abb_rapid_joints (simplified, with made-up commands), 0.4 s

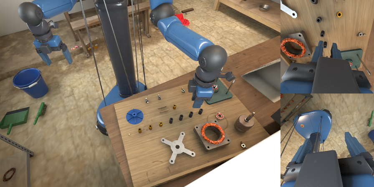R joints 12 -35 138 0 -103 -12, 216 -245 159, 0 0 -100, 0 -100 0, 94. L joints 21 6 92 0 -99 -117, 449 356 97, -1 0 -100, -99 10 1, 25. Torso joints 801. Base. Camera 812 155 635, -62 -3 -79, 3 100 -6
T_ROB_R: MoveAbsJ [12.3,-35.4,138.2,0.1,-102.8,-12.3], v10, fine, tool0;
T_ROB_R: g_MoveTo 94.0;
T_ROB_L: MoveAbsJ [20.7,6.4,92.5,-0.2,-99.1,-116.6], v10, fine, tool0;
T_ROB_L: g_MoveTo 24.8;
Set_torso [800.9];
Set_base [0.0,0.0,0.0];

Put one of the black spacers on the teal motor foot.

T_ROB_L: MoveAbsJ [18.3,7.5,89.4,0.1,-96.9,-114.1], v60, fine, tool0;
Set_base [-0.2,0.1,0.0];
